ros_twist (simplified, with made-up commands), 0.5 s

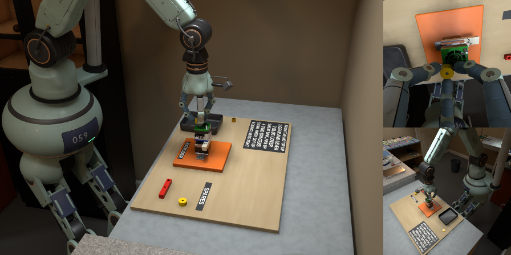R 437 146 135, 1 -1 -100, -24 -97 0, 24, tips 0 -20 147, 18 10 147, -17 10 147. Base. Camera 1110 -698 717, -56 67 -49, 78 63 -3

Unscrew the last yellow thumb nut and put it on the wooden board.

twist: {linear: {x: 0.000, y: 0.001, z: -0.001}, angular: {x: 0.00, y: 0.00, z: 1.33}}
gripper: {position: 0.003}
thumb: {thumb_x: 0.000, thumb_y: 0.010, thumb_z: -0.003}
index: {index_x: -0.010, index_y: -0.007, index_z: -0.004}
middle: {middle_x: 0.012, middle_y: -0.007, middle_z: -0.005}
cmd_vel: {linear: {x: 0.000, y: 0.000}, angular: {z: 0.000}}
